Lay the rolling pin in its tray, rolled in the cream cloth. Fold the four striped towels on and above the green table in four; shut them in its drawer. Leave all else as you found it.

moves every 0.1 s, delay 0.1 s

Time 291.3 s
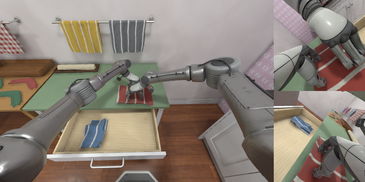C546 R494652376500600500400500501065t512510634i525592635m507591636r488593632e580559331 L494651403500600500400500502065t512490634i525409635m506408635r488408631e436584328 E500546

L500502498
R500501499 L500503497
R500501499 L499503497
R500502499
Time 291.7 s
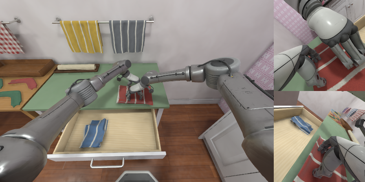C546 R494652376500600500400500501065t512510634i525592635m507591635r488593632e580559331 L494652404501600500400501502065t512491634i525409635m506409635r488408631e437585328 E500546

R500502499m499501500 Li500499500
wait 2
Lt500499500
Li499498500m500498500
Rm500502500 Lm500498501
hold
Rt500502500i500498500m500499500r500498500 Lt500497501i500502501m500501501r500502500
R501502499500499500500t500504500i500497500r500495500 L499503498499499501500t500495500i500503500r500505500
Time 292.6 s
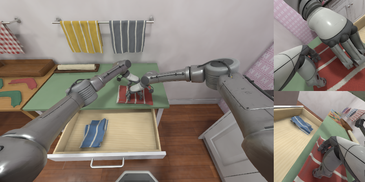C546 R494652376500600500400500501066t512510634i525592635m507592635r488592632e580560331 L494652404501600501400501502066t512490634i524408635m506409635r488408631e437584328 E500546

R501502499500498500500t501512499i499493500m500497500r500494500 L498503498499497501500t501488500i500506500m500502500r500505500
R502502499500497500500t501520498i499489500m500494500 L497503497500496500500t501481498i500510499m500505499
R501502499500496500500t501521497i499488499m500493499r500496500 L496502498500496500500t501479497i500512499m500507499r500503500
R501502499500496500500t501518497i500488498m500492499r500494500 L497503497500497500500t501482497i499512499m500508500r500505500
